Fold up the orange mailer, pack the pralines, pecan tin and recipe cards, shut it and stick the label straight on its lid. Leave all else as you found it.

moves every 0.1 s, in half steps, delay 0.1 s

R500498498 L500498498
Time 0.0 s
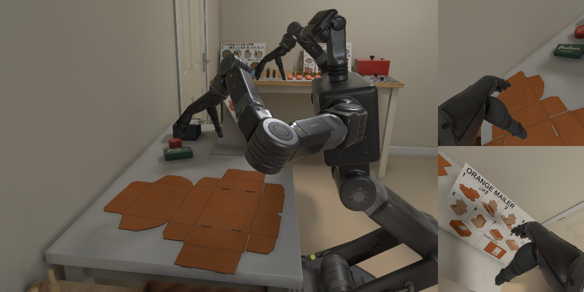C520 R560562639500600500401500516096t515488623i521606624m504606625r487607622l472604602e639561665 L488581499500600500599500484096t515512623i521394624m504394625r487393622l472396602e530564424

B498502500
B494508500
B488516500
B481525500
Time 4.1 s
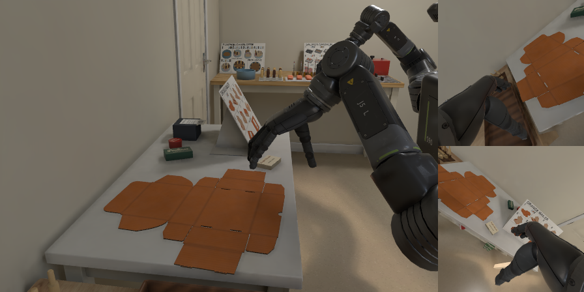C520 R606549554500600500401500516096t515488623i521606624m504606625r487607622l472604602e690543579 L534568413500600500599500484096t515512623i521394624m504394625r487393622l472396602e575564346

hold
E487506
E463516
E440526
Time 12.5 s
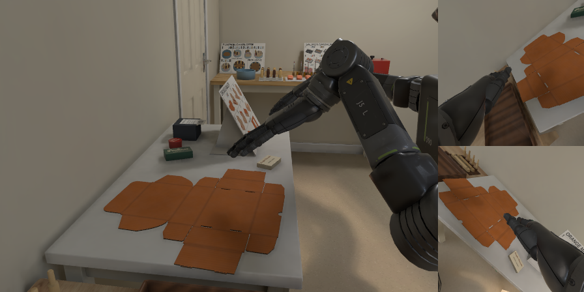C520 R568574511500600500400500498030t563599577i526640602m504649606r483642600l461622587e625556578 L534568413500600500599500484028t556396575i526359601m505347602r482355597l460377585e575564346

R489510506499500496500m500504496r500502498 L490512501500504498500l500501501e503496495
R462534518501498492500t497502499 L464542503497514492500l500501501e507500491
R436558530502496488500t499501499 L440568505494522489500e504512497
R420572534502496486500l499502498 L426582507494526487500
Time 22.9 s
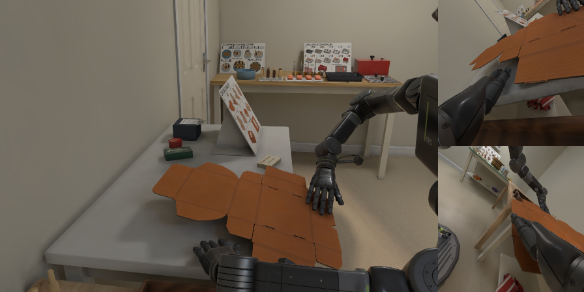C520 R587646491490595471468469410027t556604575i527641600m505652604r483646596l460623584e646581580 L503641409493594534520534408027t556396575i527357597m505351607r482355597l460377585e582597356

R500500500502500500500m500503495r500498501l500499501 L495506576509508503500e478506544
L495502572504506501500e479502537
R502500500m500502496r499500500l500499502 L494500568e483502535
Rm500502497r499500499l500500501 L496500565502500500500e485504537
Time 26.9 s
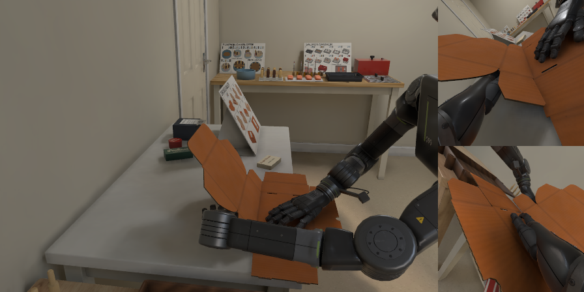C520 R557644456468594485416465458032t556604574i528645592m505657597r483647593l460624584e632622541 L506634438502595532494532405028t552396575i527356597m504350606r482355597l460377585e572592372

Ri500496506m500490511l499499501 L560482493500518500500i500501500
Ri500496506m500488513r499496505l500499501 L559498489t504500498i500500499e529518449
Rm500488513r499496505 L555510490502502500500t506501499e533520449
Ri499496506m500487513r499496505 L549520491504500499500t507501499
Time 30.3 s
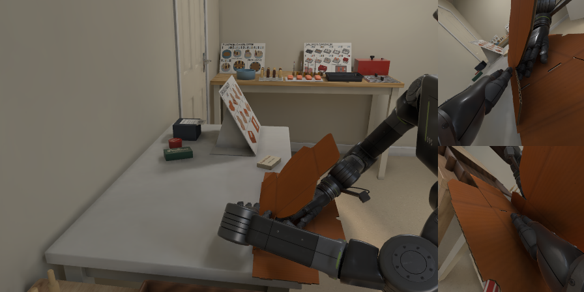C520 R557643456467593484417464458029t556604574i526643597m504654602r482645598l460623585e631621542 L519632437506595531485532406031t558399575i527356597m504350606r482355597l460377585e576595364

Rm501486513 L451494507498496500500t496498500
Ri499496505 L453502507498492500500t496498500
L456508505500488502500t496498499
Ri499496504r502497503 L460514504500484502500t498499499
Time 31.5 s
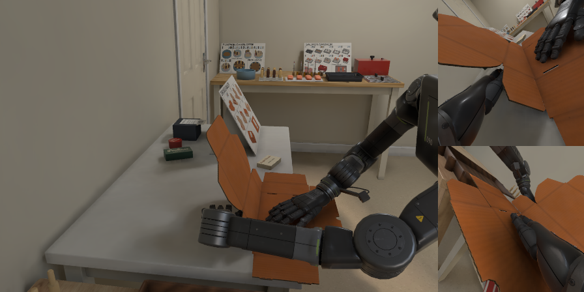C520 R557643456467593484417464458029t556604574i527643597m505653602r483644598l460623585e631621542 L504636438501594533499533406028t556396574i527357596m504350606r482355597l460377585e572593374

Rm500486513r501497504 L500498500
hold
Ri499495505r501498503 L498498500
Ri499495504
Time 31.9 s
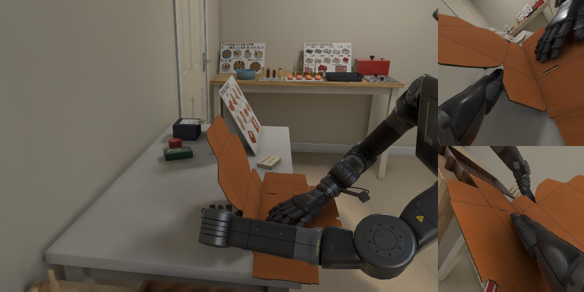C520 R557643456467593484417464458029t556604574i527643597m505653602r483645598l460623585e631621542 L504636438501594533499533406028t556396574i527357596m504350606r482355597l460377585e572593374

Rm499486513
Ri499496504r500498502
hold
Ri499497504r500499502 L500500498
R508510501504502487500i499496505r500498502 L497496466
R512494496504504487500 L494492422
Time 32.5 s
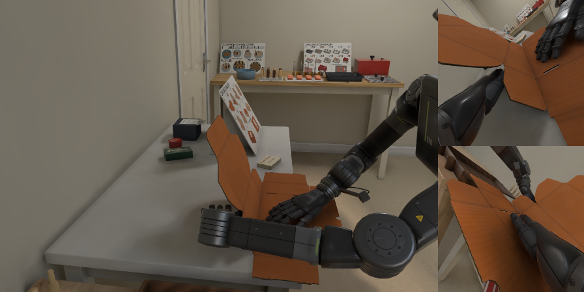C520 R557643456467593484417464458029t556604574i526643596m504654602r482645597l460623585e631621542 L504636438501594533499533406028t556396574i527357596m504350606r482355597l460377585e572593374

R513478492504504487500 L491488388502502500500
R513470492i500496505 L492486378
R507472509505490493500i501501499r500501499 L496482381502498500500e509476450
R499480531503474495500i501504496m501493505r500502498 L505482382500490500500e520484434
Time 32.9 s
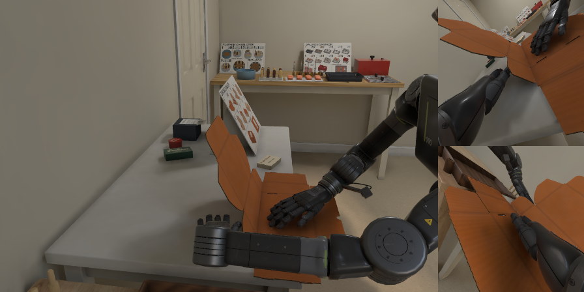C520 R558639454471595486415468459022t556604574i526638602m503644611r482643600l460623585e628621540 L502634418501594534498534406028t556396574i527357596m504350606r482355597l460377585e573589365

R489488548502464498500i501505495m501496502 L524480389500486500500e545498412
R486492555500458498500m501502498 L543476398502482500500e568510401
R486496557500458498500m501507495 L573480422502482502500e596516386
R486496557500458498500m500512490 L598480451504482501500e614512386
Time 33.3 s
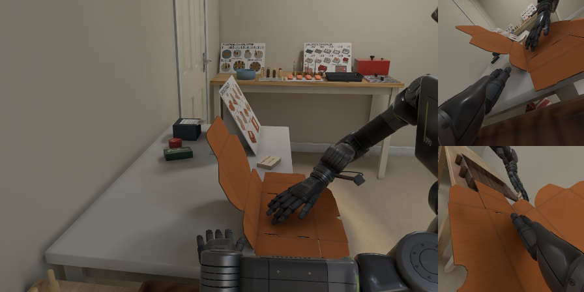C520 R557637463476595481426470439023t556604574i527644597m505641613r482645598l460623585e625608556 L507630397497594535507535407028t556396574i527357596m504350606r482355597l460377585e585590346

R486496557498458498500m500510491 L616482475506486501500e623500391
R484496557498458500500 L622482488508486501500e621484401
R483496559498458500500m500503497e484426539 L621480508510488500500e613468416
R483496559500460500500e491454522 L616478529512490500500e599456431
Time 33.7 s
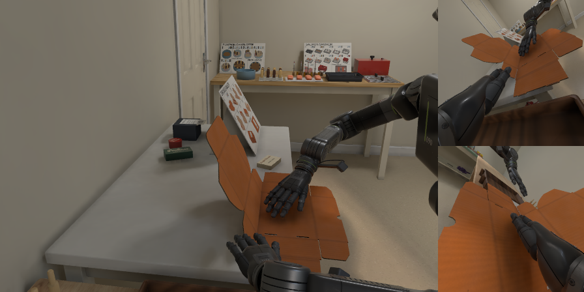C520 R554637473482595476446470421029t556604574i527644597m505653603r482645598l460623585e622591567 L528627391492592538517538409028t556396574i527357596m504349606r482355597l460377585e608588326

R482496557500460498500 L601476556512492502500
R484496555500458498500 L588478576512494502500
R485498549498460500500 L574476590512496502500
R488504542498464500500 L571476596514498502500
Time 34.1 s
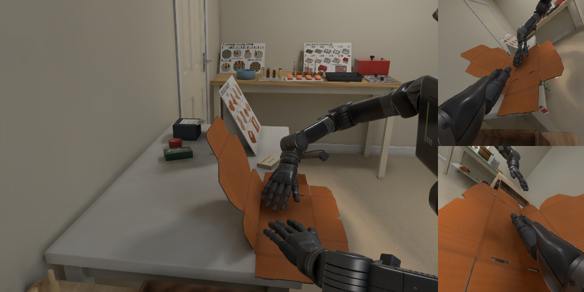C520 R551636484490596472468471410030t556604574i527644597m505654602r482645598l460623585e620589567 L546623402489589544521545413028t556396574i527357596m504349606r482355597l460377585e619581319

R492516529498476500500 L569476597515498504500
R498524512 L569476597515496504500e502500500
R503532504 L569476595513496504500
R502530500 L569476595513496504500
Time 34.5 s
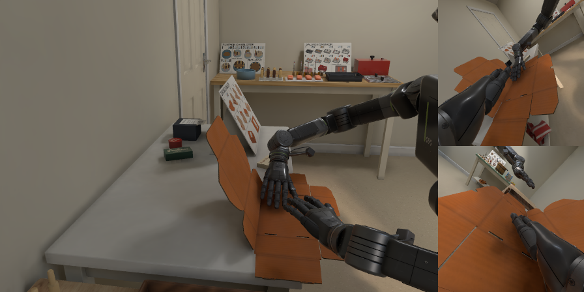C520 R550640488494595470481469407030t556604574i527644597m505654602r482645598l460623585e619592565 L559618420486585551522553418028t556396574i527357596m504349606r482355597l460377585e619580319

R500526500 L561478586512498502500
R500522500m500500499 L554480575512498502500
R502526502r500499500 L546482566510498502500
R502524500m499498502 L533486548
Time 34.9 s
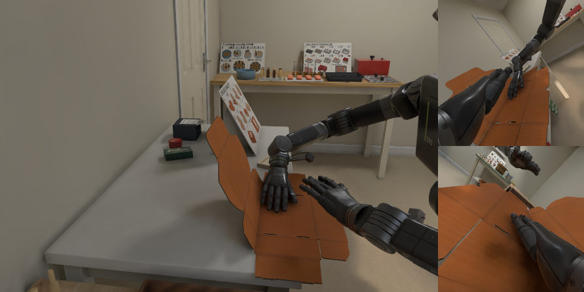C520 R549643488493595468481467407032t556604574i527646594m505657598r483647595l460623585e620594564 L571614436483580557523560423028t556396574i527357596m504349606r482355597l460377585e616584321

Rm499497504r500497504
Ri499495506m499494508r500496506
Ri499494507m499493509
Rm499494507r499496505
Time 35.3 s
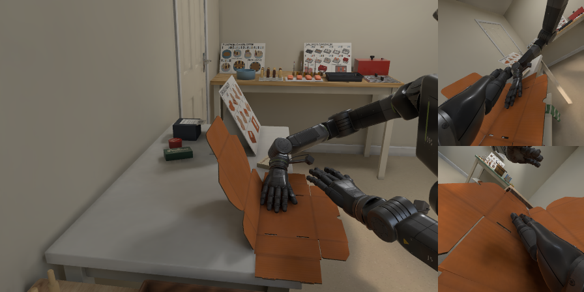C520 R549644488492594466481465408033t556604574i527647593m505657597r483648594l460623584e620595564 L574613441483579559523561424028t556396574i527357596m504349606r482355597l460377585e616587322

Ri499494507m499493508
Ri499494507m499492509
Ri499493508m499493508r499496504 L496500501
Rm499492509r499495505 L496502501
Ri499492508r500494506
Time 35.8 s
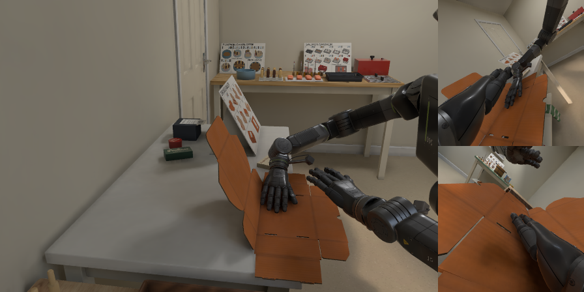C520 R549644488492594466482465408032t556604574i527646594m505656598r482647595l460623585e621595564 L574613441483579559522561424028t556396574i527357596m504349606r482355597l460377585e615587322

R503516504i499492509m499492509r500494507
Rm499492510
Rm499491510
R503518504i500492509m499490511r500494507 Lt501501500i500501501m501495494
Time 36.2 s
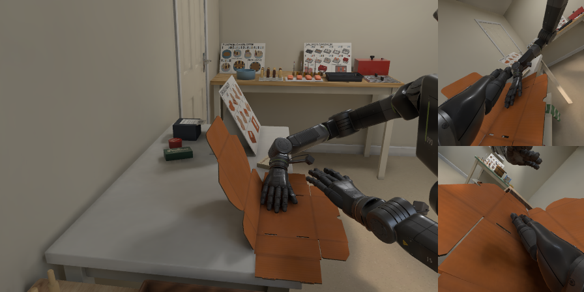C520 R549644488492594466482465408031t556604574i527645595m504656600r482646596l460623585e621595564 L574613441483579559522561424028t556396574i527357596m504349606r482355597l460377585e615587322

Ri500492509m499491510r500494507 Lt514512507i499506508m500500499r500501501
Ri500492509m499490510r500494507 Lt523538524i497519518m500514510r501507508l501502503
Ri500492509m499490510r500494506 Lt510568541i495528523m500532519r503515513l504504505
Ri500492508m499490510 Lt472588544i496528518m500537517r504531521l508510511
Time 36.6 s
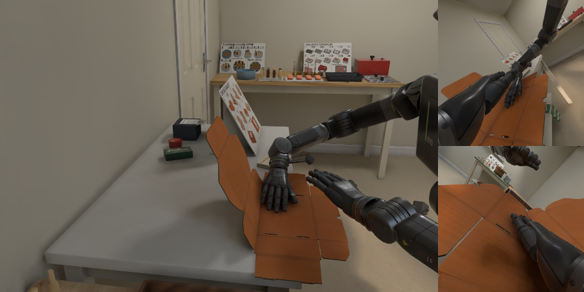C520 R549643487492593465482464408030t556604574i527644597m504654601r482645598l460623585e621595564 L574613441483579559522561424045t577428595i524373613m504363616r483362604l461379587e615587322

Ri500493507m499490510r500495505 Lt441583528m500530509r504522514l511518515
Rm499490510r500495505 L498498500i499511505r502515508l508514511
Ri500492508 Lt473526499m500507501r501511504l504508506
Rm499490511 Lt494510497l501502502
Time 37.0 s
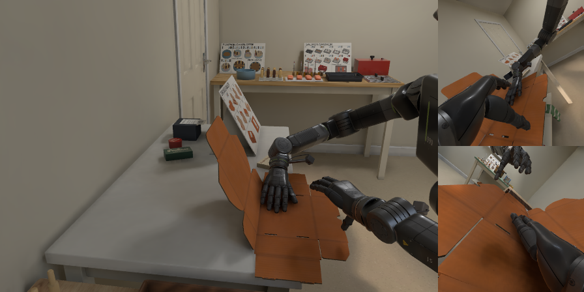C520 R549643487492593465482464408030t556604574i527644597m504654601r482645598l460623585e621595564 L574613441483579559522561424096t520509624i521394624m504393625r487387619l471395601e615587322

L505502505502498500500t495496500i500504501m500505500r500510502l501503502
Rm499489511 L521510517507492503500t495488501i500510501m500510500r500512501l501508504e537552515
Rm499490510 L537518529511486504500t495486501i500512501m500512500r500513500l501509505e569590530
Rm499489511 L548524535513480504500i500512500m500512500r500513500l500510504e593608543
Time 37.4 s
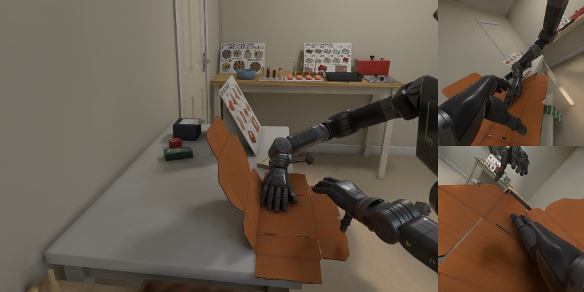C520 R549643487492593465482464408030t556604574i527643597m504654601r482644598l460623585e621595564 L577615443479577561525564427084t515502624i521404625m504402625r487402622l472404607e621595325

R503522506513500494500 L550530539515476506500i500511500m500512500r500512500l500505502e618610557
Rr501496505 L553542543517472508500t500498500i500505500m500505500r500506500e647606575
L538550537516474510500i500504500m500505500r500504500l500503501
Ri499493507 L516556526513478508500t500498498r500502500
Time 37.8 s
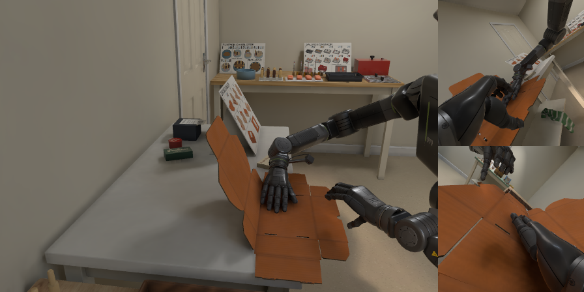C520 R549643487492593465482464408030t556604574i527643597m504654601r482645598l460623585e620595564 L586622451465568564533573440068t515496625i521413625m504412625r487412621l472409609e646614337

Rm499489511 L489546520509484507500t500499500i500504500m500503500
Rr501496504 L471526521505486503500t501483500i500510500m500506500
L461500524t500498500i500501500m500501500
Ri500493507m499488511 L463480522496498499500t501487499i500504500m500503500
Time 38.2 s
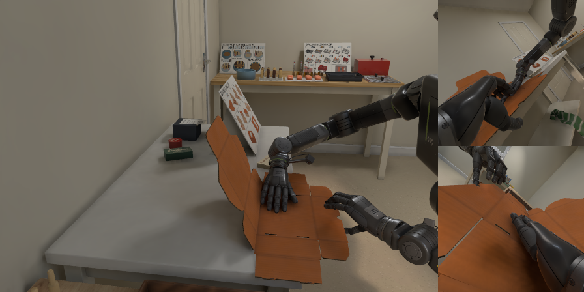C520 R549643487492593465482464408030t556604574i527643597m504654601r482645598l460623585e620595563 L582627455457565563536576447052t515486625i521420626m504417625r487414621l472411609e653621347

L469466521489506494500t500506500i500494500m500497500
L472452518482512487500t499505500
Rm500488511 L472448516475514483500
L470452517469512480500t496499500
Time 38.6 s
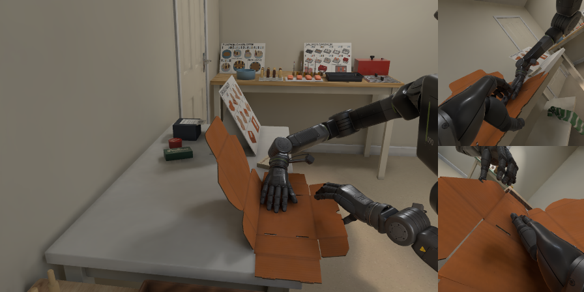C520 R549643488492594466481465408029t556604574i526643597m503653601r482644598l460623585e620595563 L578620458466574558538568437068t518498624i521415626m504414625r487414621l472411609e640625350

Rm501487512 L468460517464508479500t495495500
Rm501488512 L466468517463504479500t494493500
Rr501497503 L462476514464494479500t494492500
L459482510469484480500t495491500
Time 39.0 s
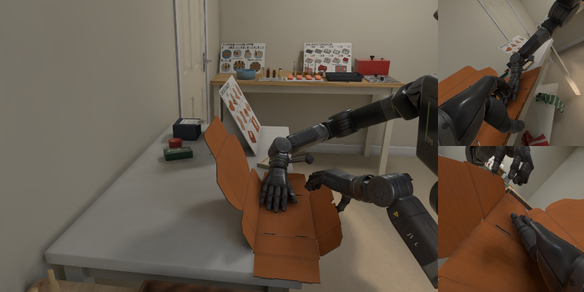C520 R549643488492593465481465408029t556604574i526643597m504654601r482645598l460623585e620595564 L573615460478589540545546423068t516497624i521414626m504414625r487414621l472411609e617627362

Ri501494507m501487513 L459486508473474482500t496491500
L458490506475470483500t497491500
Rm501487513 L456492505480466485500t498491500
L454496503484462486500
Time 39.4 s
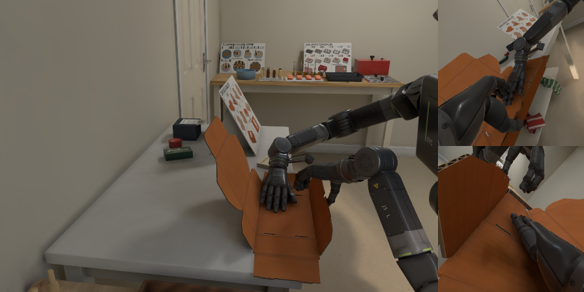C520 R549643488492593465481464408030t556604574i526644597m504654601r482645597l460623585e620595564 L566614461483596521563528427065t514494624i521414626m504414625r487414621l472411609e605626377

Ri501494506 L452498501488460490500t499491500
Ri501493507 L451500499491458491500e457482537
Ri501494506 L447506498493464493500t499491500e458476518
Ri501493507m501486513 L443512500495470497500t500491500e467480511
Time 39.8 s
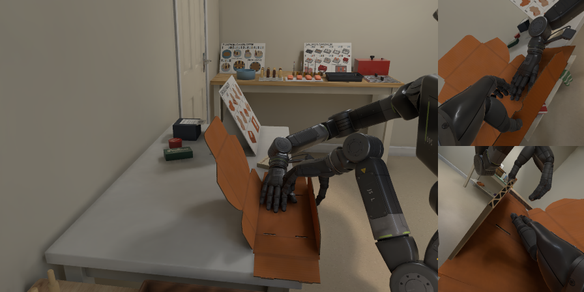C520 R549643488492593465481465408030t556604574i527643597m504654601r482645597l460623585e620595564 L558614461485598511581518445064t514493624i521414626m504414625r487414621l472411609e598623385

Rr501497504 L448518502498482498500t500491500
L456522503
Rm501486513 L470518502
L482510501t500491500
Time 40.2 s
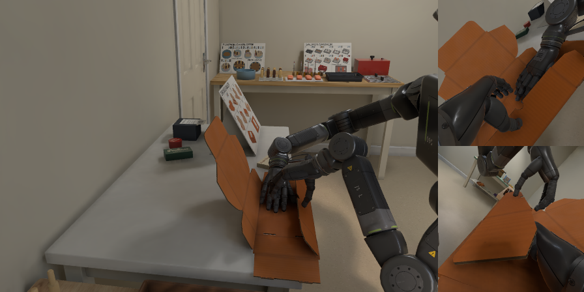C520 R549643488492593465481464408029t556604574i527643597m504654601r483645598l460623585e620595563 L550617462486599508586517451063t514492624i521414626m504414625r487414621l472411609e596622386

Rr501497503 Lt501491500
Ri501494506m501486513
hold
Rm501486514
hold
Rr500497503 Lt501490500
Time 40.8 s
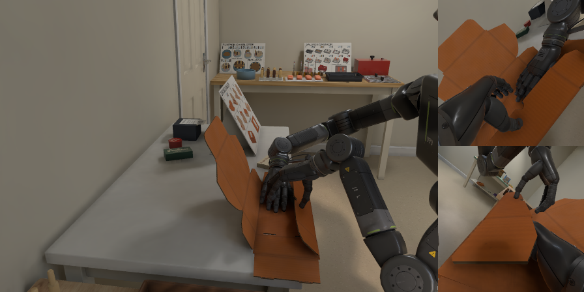C520 R549643488492593465481464408029t556604574i527643597m504654602r483645598l460623585e620595563 L549617462485599508586517451063t514493624i521414626m504414625r487414621l472411609e596622386

hold
Rm501486513
hold
Rr500498503
Ri501495506 Lt501489500
hold
Rr500498502
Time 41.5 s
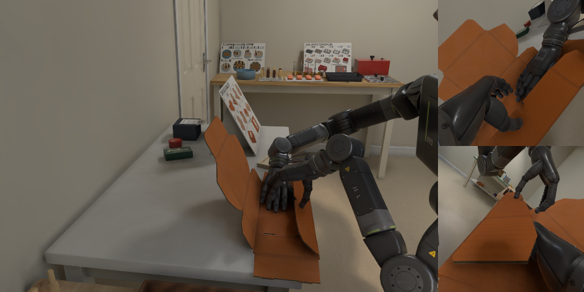C520 R549643488492593465481464408030t556604574i527644597m504654601r482645597l460623585e620595564 L549617462485599508586517451063t515492624i521414626m504414625r487414621l472411609e596622386

Rm501485514r500497503
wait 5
Ri501494505
Lt501489500
Ri501495505
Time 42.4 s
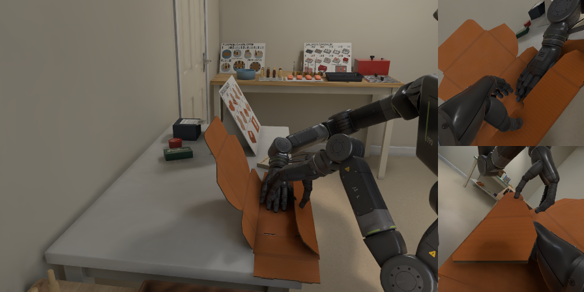C520 R549643488492593465481464408029t556604574i527643597m504654601r482645597l460623585e620595563 L549617462485599508586517451063t515492624i521414626m504414625r487414621l472411609e596622386

Ri501494506m501485514
Ri501495505
Ri501494506
Ri501495506m501484515
Lt501489499
hold
Rr500497502
hold
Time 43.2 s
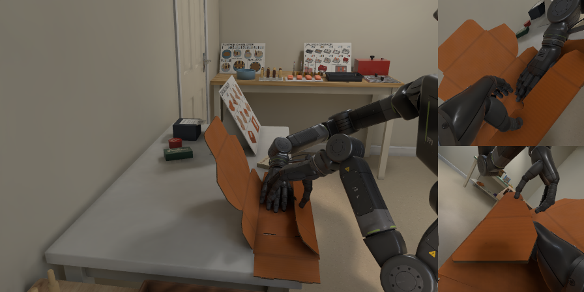C520 R549643488492593465481464408030t556604574i527643597m504654602r482645597l460623585e620595564 L550617462485599508586517451062t515492624i521414626m504414625r487414621l472411609e596622386

hold
Rr501496504
Rr501497503
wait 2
Rm501483515r500498503
Lt500490500
hold
Rr500497504 L498502498
Rr500498503 L512492496
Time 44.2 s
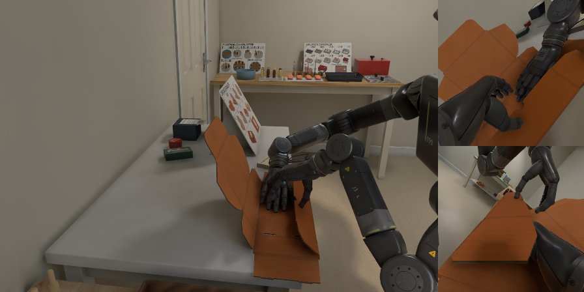C520 R549643488492593465481464408029t556604574i527643597m504653602r482644598l460623585e620595563 L550617462485599508586517451062t515491624i521414626m504414625r487414621l472411609e596622386

L527486492500500498500t500491500
L536492484494500489500t500494500e487492496
L535510479487500478500t500497500e476482489
Rr500498502 L530526473484500472500t500501500e480484489
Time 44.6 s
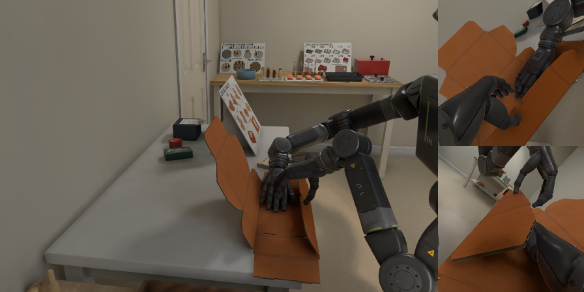C520 R549643488492593465481464409029t556604574i527643597m504653602r482645598l460623585e620595564 L556616459492600505586510451054t516484624i521414626m504414625r487414621l472411609e594621386

L525536476484500472500t500503500
Ri500495505 L516546483489500481500t499504500
L507552491t499504500
L501546496t499504500
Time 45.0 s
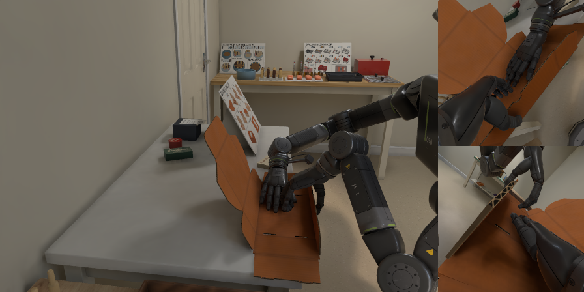C520 R549643488492593465481464408029t556604574i527643597m505654602r483645597l460623585e620595564 L560624456504600497587495451059t515488624i521414626m504414625r487414621l472411609e595621384

R507522503m501483516 L500532498
L498520500t500502500
L500524500t500502500
L500524498
